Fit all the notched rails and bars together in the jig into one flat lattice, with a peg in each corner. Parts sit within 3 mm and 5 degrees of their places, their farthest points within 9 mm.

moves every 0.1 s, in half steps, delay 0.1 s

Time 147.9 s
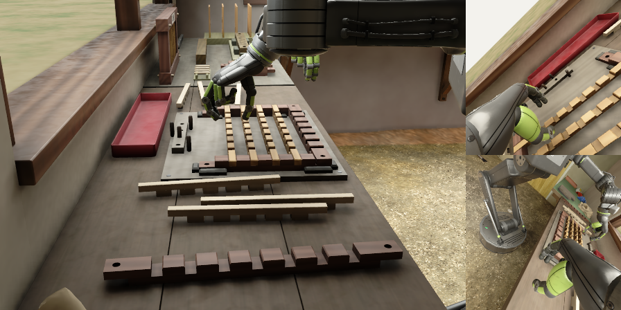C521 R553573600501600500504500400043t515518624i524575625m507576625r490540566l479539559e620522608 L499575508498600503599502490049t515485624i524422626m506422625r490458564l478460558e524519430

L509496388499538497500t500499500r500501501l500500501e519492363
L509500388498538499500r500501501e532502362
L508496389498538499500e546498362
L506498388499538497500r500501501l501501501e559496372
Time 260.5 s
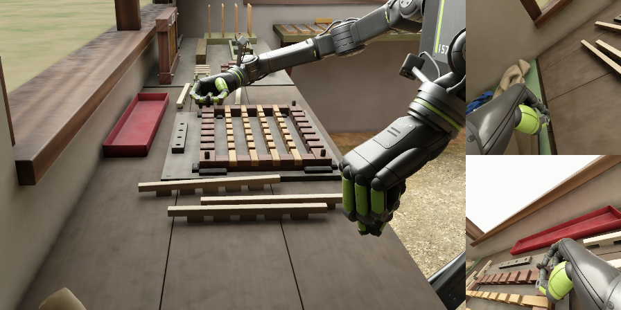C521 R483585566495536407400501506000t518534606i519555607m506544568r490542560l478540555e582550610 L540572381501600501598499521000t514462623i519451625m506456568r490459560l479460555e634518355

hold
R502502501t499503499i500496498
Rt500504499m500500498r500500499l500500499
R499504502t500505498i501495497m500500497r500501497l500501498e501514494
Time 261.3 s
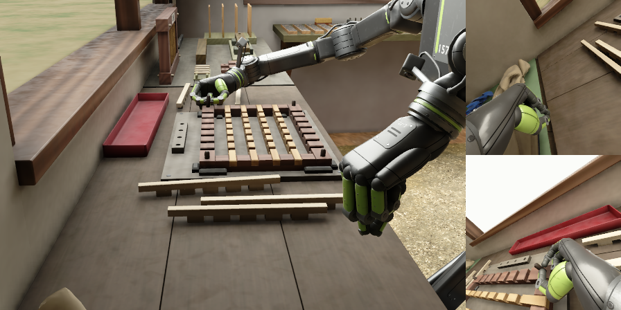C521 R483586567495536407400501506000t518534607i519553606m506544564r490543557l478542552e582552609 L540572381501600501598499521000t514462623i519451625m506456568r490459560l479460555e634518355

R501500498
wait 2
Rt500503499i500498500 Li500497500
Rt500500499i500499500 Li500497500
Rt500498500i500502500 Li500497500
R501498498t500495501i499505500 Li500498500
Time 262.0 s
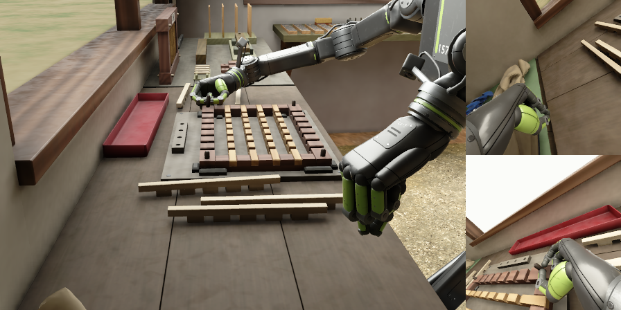C521 R483586567495536407400501506000t518534607i519553606m506545563r490543556l478542551e582552609 L540572381501600501598499521000t514462623i519451625m506456568r490459560l479460555e634518355

Rt499491501i498513500m500500502r500499502l500499501
Rt500494501i499511501m500497504r500498504l501498505
Rt500498499i499508501m500500506l500499503
Rm500500506r500497504l501498505
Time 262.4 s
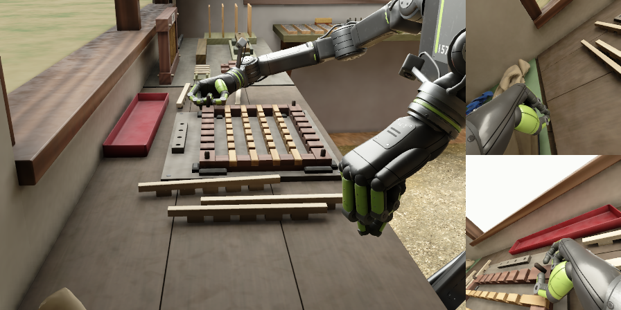C521 R483586567495536407400501505013t517526607i518564607m506544565r490542558l478541553e582552609 L540572381501600501598499521000t514462623i519451625m506456568r490459560l479460555e634518355

Rm500500506r500499505l501499504e502508497
Rm500499505
Rr500501503
R502496501l500500501e502510497
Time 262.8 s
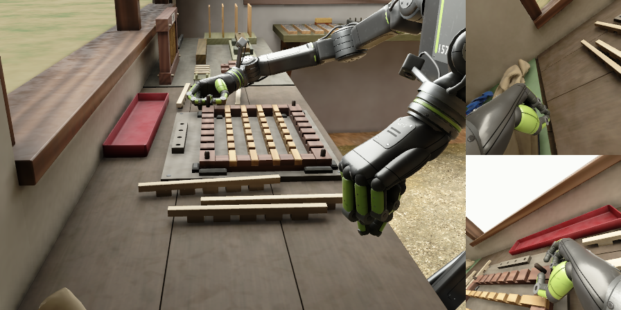C521 R482586567495536407400501505013t518527606i517567607m506543573r490540564l479539558e582553609 L540572381501600501598499521000t514462623i519451625m506456568r490459560l479460555e634518355

R501492506r500500501e503510495
R502484508e503502499
R500474512r500500501e501490506
R500466514504498500500e501482510
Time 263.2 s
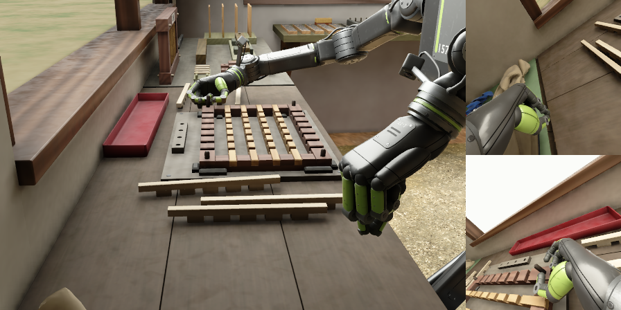C521 R482584568495536407400501506013t518527606i517567607m506543574r490540565l479539559e583554608 L540572381501600501598499521000t514462623i519451625m506456568r490459560l479460555e634518355

R501466513511496502500e497474512
R501472506518492502500
R500478500524490503500
R501480498527490503500
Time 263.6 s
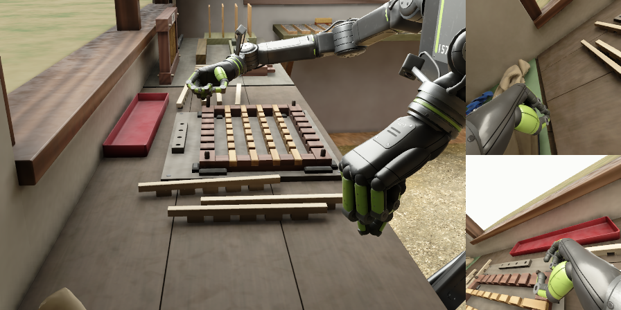C521 R482579570498542409400499502013t518527606i517567607m506543574r490540566l479539559e582549610 L540572381501600501598499521000t514462623i519451625m506456568r490459560l479460555e634518355

R502482497528490504500
R502482497527490505500
R502480497526490507500
R502480497526488507500
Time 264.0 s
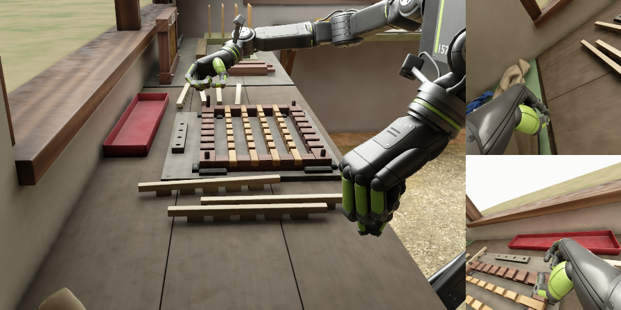C521 R483576570503560420400497494013t518527606i517567607m506543574r490540566l479539559e580543612 L540572381501600501598499521000t514462623i519451625m506456568r490459560l479460555e634518355

R502482497526488507500
R502484497526490507500
R502484497526490507500
R503488495524490503500
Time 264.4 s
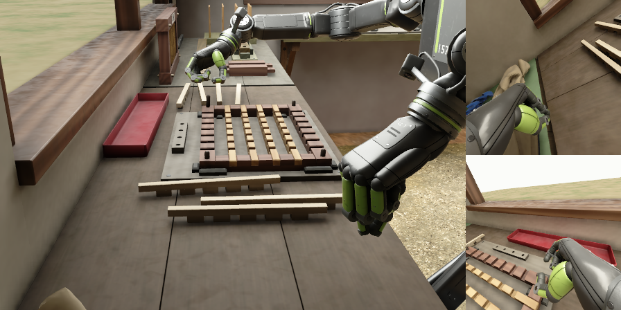C521 R483573570505574433401493485013t518527606i517567607m506543574r490540566l479539559e579539613 L540572381501600501598499521000t514462623i519451625m506456568r490459560l479460555e634518355

R502490497522490502500
R500494496521492504500
R501496494521492504500
R503496495522492502500
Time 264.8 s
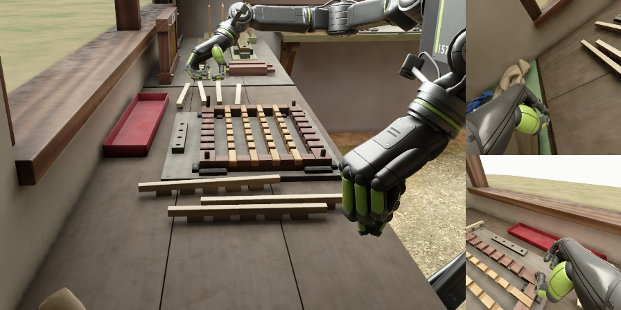C521 R483572570507585448403494477013t518527606i517567607m506543574r490540566l479539559e577537613 L540572381501600501598499521000t514462623i519451625m506456568r490459560l479460555e634518355

R503494495521492504500
R501494494521492504500
R501494494521490504500
R501494494521490504500
